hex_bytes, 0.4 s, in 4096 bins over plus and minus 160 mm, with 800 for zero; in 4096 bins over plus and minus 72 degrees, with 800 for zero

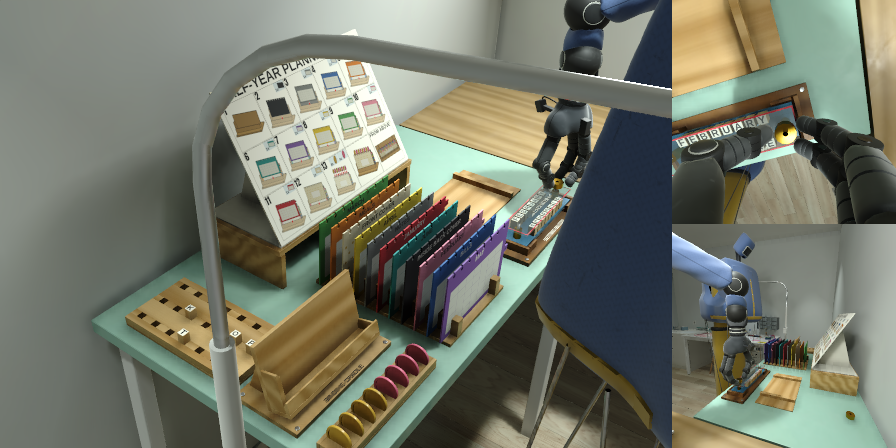R 474 777 1338, 0 100 -1, 84 1 54, 26, tips 0 -25 176, 15 24 178, -15 24 178. Base. Camera 856, 0 56 83, 100 0 0

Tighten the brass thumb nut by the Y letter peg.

7E580382B7FB80040BE3F80083A7FE8007C28018007B5801800800800
